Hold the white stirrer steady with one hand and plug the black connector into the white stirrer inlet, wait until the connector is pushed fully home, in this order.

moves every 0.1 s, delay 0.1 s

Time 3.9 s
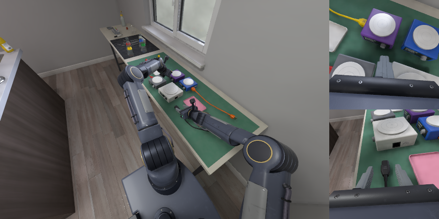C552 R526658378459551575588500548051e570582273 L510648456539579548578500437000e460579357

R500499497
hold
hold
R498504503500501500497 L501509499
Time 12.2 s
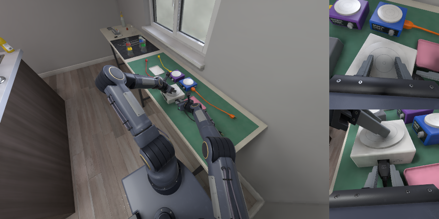C552 R525666401463552577590500543027e546603285 L516655424553568551570500428050e445571344

R493499509
R492499511
R491499512 L498516498
R491498512
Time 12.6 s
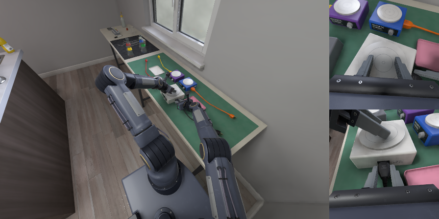C552 R524666403463553576590500543027e544607286 L516655424553568551570500428050e445571344

R492498510
hold
hold
hold
R495498507
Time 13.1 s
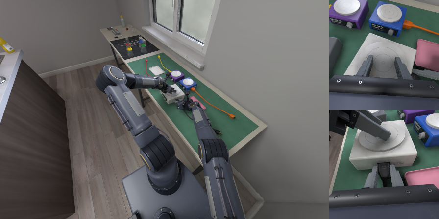C552 R524667404464554576590500543027e543609286 L516655424553568551570500428050e445571345

R497498504
R500498501 L496516499
R501498498
hold
